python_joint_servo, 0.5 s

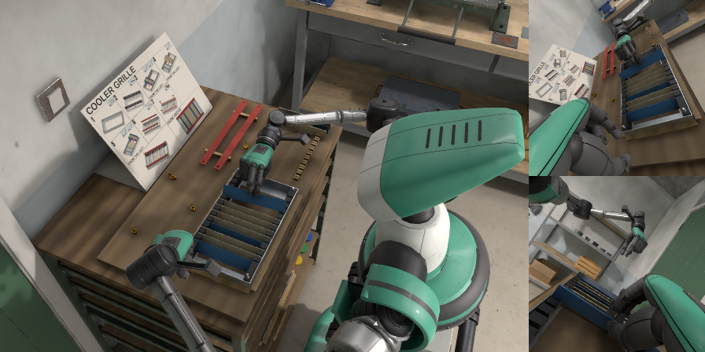R joints 64 58 -59 100 146 -58 -75, 465 -76 78, -7 65 -75, 1 76 65, 0, tips 15 41 123, 24 53 125, 6 53 125, -10 42 56, -22 42 51. L joints 125 73 -94 100 128 -78 -41, 471 257 200, 0 -6 -100, -33 94 -6, 12, tips 15 -28 124, 15 -66 126, 7 -44 74, -10 -40 66, -21 -39 60. Torso joints 203. Base. Camera 121 662 1080, 26 -61 -75, -91 -40 1
right.servo_j([1.125, 1.011, -1.023, 1.748, 2.548, -1.015, -1.311])
right.gripper.move(0.000)
right.move_thumb(0.015, 0.041, 0.123)
right.move_index(0.024, 0.053, 0.125)
right.move_middle(0.006, 0.053, 0.125)
right.move_ring(-0.010, 0.042, 0.056)
right.move_little(-0.022, 0.042, 0.051)
left.servo_j([2.183, 1.280, -1.647, 1.747, 2.232, -1.361, -0.709])
left.gripper.move(0.012)
left.move_thumb(0.015, -0.028, 0.124)
left.move_index(0.015, -0.066, 0.126)
left.move_middle(0.007, -0.044, 0.074)
left.move_ring(-0.010, -0.040, 0.066)
left.move_little(-0.021, -0.039, 0.060)
torso.move(0.203)
base.move(0.000, 0.000, 0.000)

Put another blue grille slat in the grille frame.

right.servo_j([1.074, 1.024, -1.018, 1.802, 2.525, -0.925, -1.356])
right.move_thumb(0.016, 0.054, 0.118)
right.move_index(0.022, 0.045, 0.122)
right.move_middle(0.006, 0.046, 0.121)
right.move_ring(-0.010, 0.043, 0.055)
left.move_thumb(0.015, -0.027, 0.124)
left.move_index(0.015, -0.066, 0.125)
left.move_ring(-0.010, -0.041, 0.066)
